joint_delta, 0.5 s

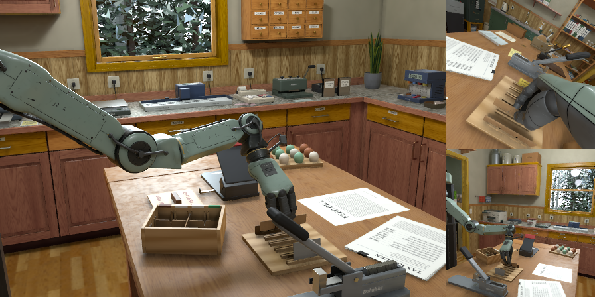R joints -61 44 52 -38 -97 105, 522 521 69, 11 11 -99, 70 -71 0, 0, tips 19 47 148, 31 65 149, 8 65 150, -13 49 73. Torso joints 708. Base. Camera 865 -516 574, -43 86 -27, 90 44 -2

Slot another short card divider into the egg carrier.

R477415739477427339500t501509497i499495498m500496498r500502495 B500500500
